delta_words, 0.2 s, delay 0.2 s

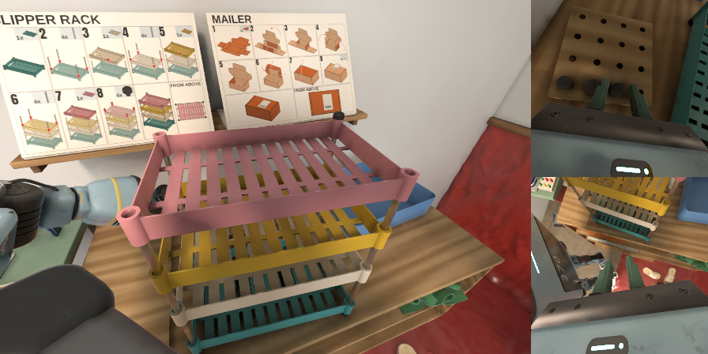R 228 178 36, -42 82 39, 68 0 73, 24. L -172 578 543, 63 72 30, 43 1 -90, 35. Base. Head 27 36. Camera 636, 0 59 81, 100 0 0

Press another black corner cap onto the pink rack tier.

R right 0 L right 3 down 5 away 1 tipaway 0 B500500500 E500500
